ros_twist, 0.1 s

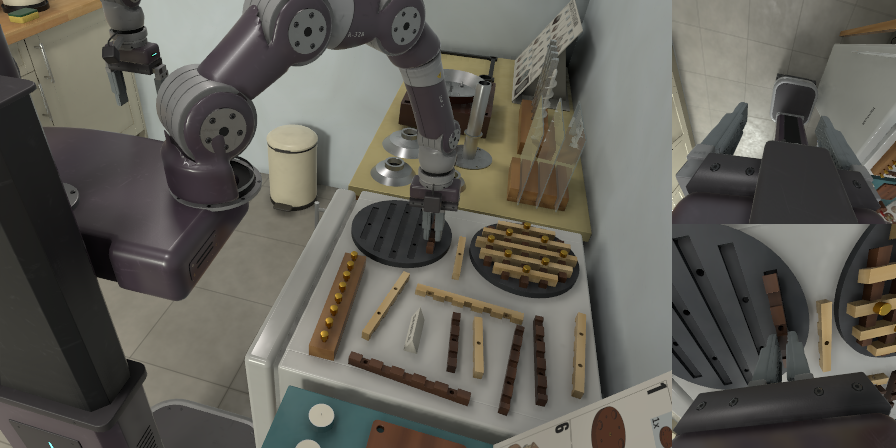R 378 -500 40, -4 -11 -99, -3 -99 11, 13. L 387 147 232, 0 0 -100, 0 -100 0, 94. Base. Camera -475 -504 704, 76 19 -62, 27 -96 3

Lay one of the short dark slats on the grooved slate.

right_twist: {linear: {x: 0.010, y: -0.005, z: -0.003}, angular: {x: 0.15, y: -0.01, z: 0.00}}
right_gripper: {position: 0.000}
left_twist: {linear: {x: 0.000, y: 0.000, z: 0.000}, angular: {x: 0.00, y: 0.00, z: 0.00}}
left_gripper: {position: 0.094}
cmd_vel: {linear: {x: 0.000, y: 0.000}, angular: {z: 0.00}}
